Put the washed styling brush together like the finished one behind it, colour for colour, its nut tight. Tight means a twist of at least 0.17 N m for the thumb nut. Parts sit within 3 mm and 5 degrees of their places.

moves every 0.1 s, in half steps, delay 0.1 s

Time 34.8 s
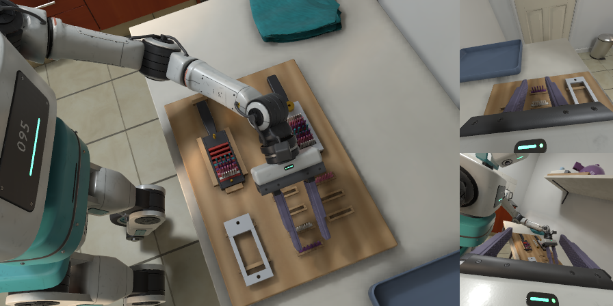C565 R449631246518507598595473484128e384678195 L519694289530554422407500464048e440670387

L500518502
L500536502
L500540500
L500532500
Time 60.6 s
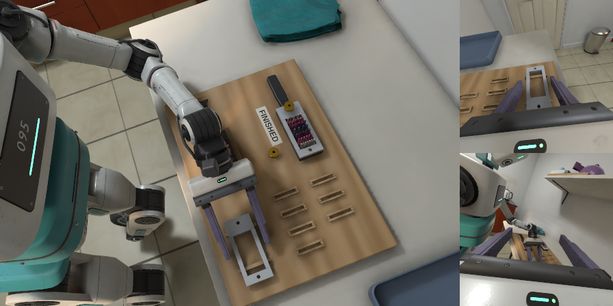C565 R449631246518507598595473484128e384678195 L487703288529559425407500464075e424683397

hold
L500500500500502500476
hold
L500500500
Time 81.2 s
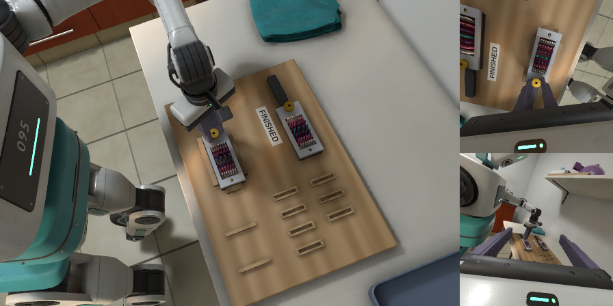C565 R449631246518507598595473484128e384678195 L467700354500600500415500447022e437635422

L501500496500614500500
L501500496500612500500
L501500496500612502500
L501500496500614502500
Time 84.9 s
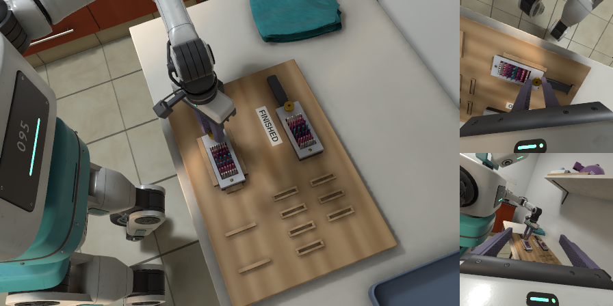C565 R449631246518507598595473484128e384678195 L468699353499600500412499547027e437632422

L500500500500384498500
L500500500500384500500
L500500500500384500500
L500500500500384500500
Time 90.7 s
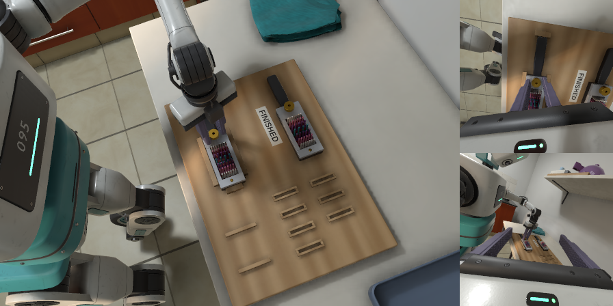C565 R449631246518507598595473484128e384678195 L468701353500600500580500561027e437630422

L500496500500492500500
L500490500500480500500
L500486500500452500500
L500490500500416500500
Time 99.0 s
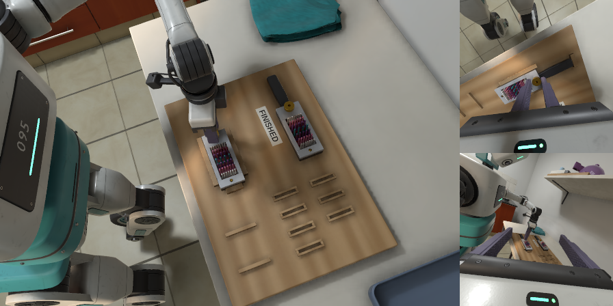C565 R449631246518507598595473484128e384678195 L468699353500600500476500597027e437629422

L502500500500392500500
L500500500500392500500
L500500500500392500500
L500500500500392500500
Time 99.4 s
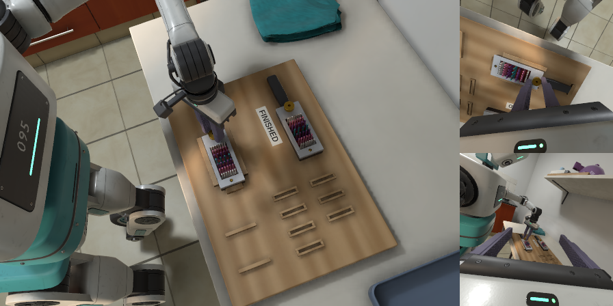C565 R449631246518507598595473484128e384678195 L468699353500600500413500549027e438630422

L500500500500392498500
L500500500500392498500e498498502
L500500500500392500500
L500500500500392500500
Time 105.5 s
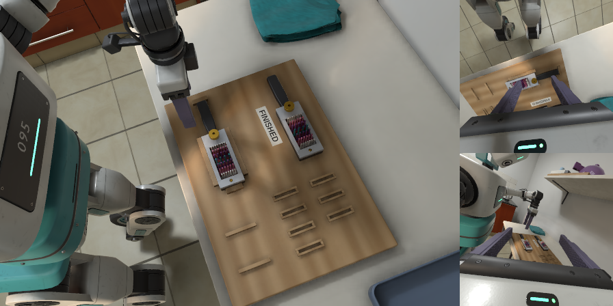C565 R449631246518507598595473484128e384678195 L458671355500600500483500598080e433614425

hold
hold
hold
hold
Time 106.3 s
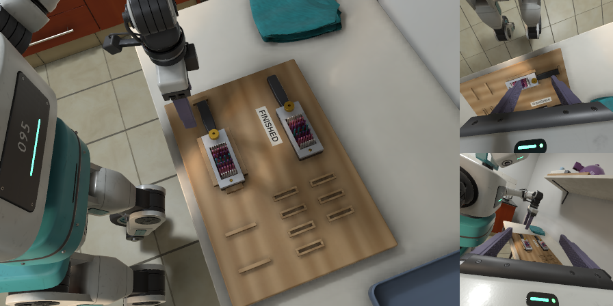C565 R449631246518507598595473484128e384678195 L458672355500600500483500598080e433614425

done
